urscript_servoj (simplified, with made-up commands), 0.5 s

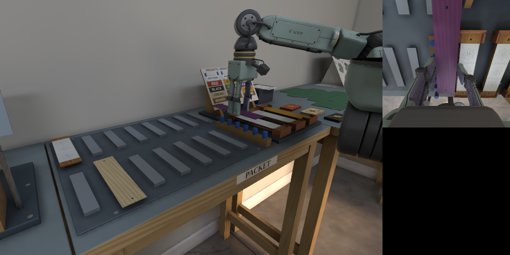R joints 76 104 -68 119 -66 101 -133, 599 -87 69, 0 1 -100, 1 -100 -1, 45. Torso joints 586. Base. Camera 151 440 260, 75 -55 -36, -59 -80 -1
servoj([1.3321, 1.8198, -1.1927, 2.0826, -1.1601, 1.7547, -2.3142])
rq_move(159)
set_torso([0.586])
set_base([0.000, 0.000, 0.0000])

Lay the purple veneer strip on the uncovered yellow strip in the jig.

servoj([1.5980, 1.8046, -1.2136, 2.0105, -1.1981, 1.7792, -2.6574])
rq_move(171)
